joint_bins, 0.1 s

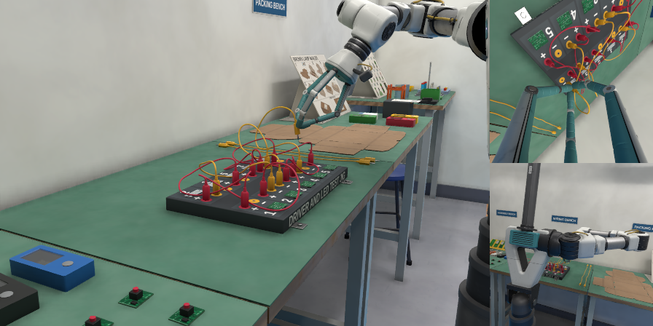R joints 113 65 -99 138 -107 60 -127, 466 -91 921, 49 36 -80, 73 32 60, 2, tips 0 -4 197, 9 2 199, -9 3 198. Torso joints 252. Base. Camera 108 947 1102, 42 -87 -25, -90 -44 1

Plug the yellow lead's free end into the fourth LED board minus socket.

120 131 126 131 108 122 132 0 128 128 128 128 128 128 128 128 128 128 128 128 128
